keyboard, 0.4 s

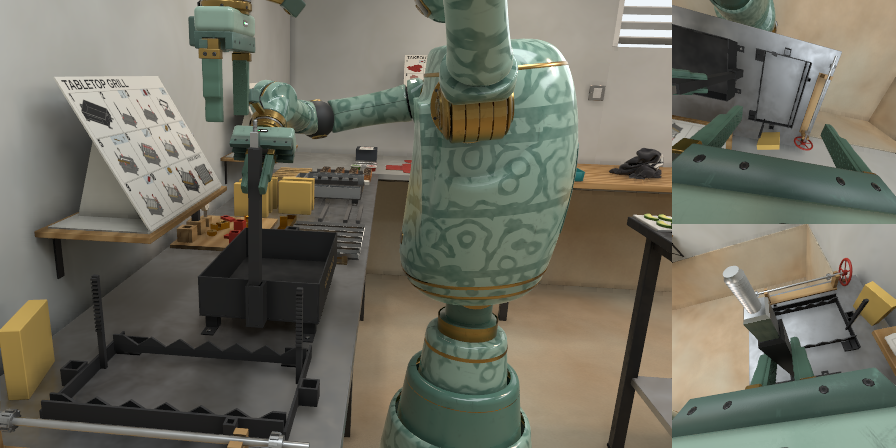R -136 191 929, -8 64 -76, -100 -1 10, 20. L -140 50 735, 0 100 0, -10 0 -99, 110. Base. Camera 484, 1 27 96, 100 -3 0

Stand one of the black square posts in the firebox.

R> f7 x20
